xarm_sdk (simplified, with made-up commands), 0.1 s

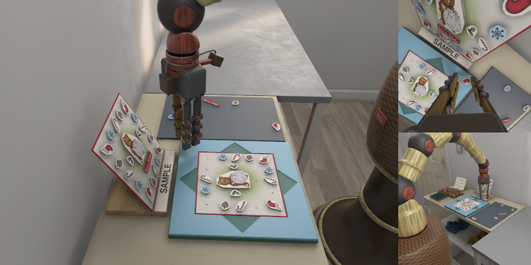R 728 182 63, 0 1 -100, 66 -75 -1, 33. Camera 655 710 495, 6 -78 -63, -100 -8 0
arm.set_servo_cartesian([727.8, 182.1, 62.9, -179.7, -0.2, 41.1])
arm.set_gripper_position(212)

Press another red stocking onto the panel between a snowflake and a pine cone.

arm.set_servo_cartesian([716.1, 212.6, 63.8, -179.7, -0.1, 23.6])
arm.set_gripper_position(175)
